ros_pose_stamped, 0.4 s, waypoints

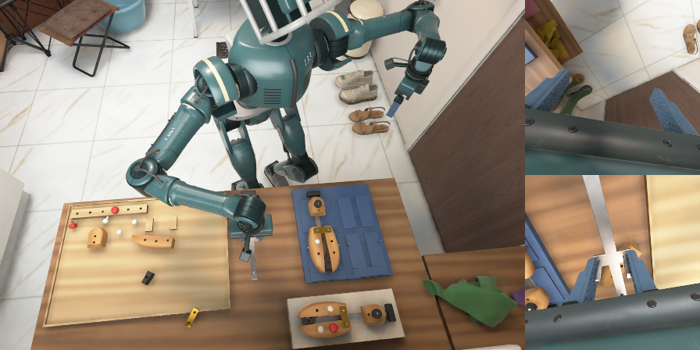R 442 -321 890, -1 0 -100, -44 -90 0, 40. L 318 321 981, -1 0 -100, -39 92 0, 110. Base. Camera 666 -434 1756, -39 25 -89, 51 86 2
right_pose: {position: {x: 0.4420, y: -0.3210, z: 0.8897}, orientation: {x: 0.975, y: -0.224, z: -0.003, w: 0.001}}
right_gripper: {position: 0.0397}
left_pose: {position: {x: 0.3176, y: 0.3214, z: 0.9808}, orientation: {x: 0.199, y: -0.980, z: 0.000, w: 0.004}}
left_gripper: {position: 0.1100}
base: {forward: 0.0000, left: 0.0000, turn_left: 0.000}

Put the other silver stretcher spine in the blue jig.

right_pose: {position: {x: 0.4991, y: -0.1816, z: 0.8896}, orientation: {x: 0.975, y: -0.223, z: -0.006, w: -0.001}}
right_gripper: {position: 0.0000}
left_pose: {position: {x: 0.3175, y: 0.3216, z: 0.9807}, orientation: {x: 0.199, y: -0.980, z: 0.000, w: 0.004}}
base: {forward: -0.0001, left: -0.0002, turn_left: 0.000}
